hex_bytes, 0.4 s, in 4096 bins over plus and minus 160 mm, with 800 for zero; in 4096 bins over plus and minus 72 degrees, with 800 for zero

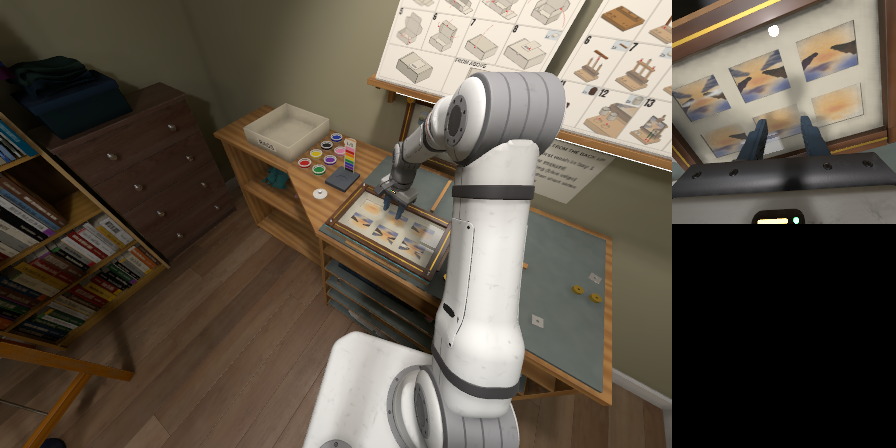R 190 623 549, 0 100 0, -66 0 75, 42. Base. Camera 1526, 0 78 62, 100 0 0

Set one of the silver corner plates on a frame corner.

5FE31380F7F77FA9479DF800800800
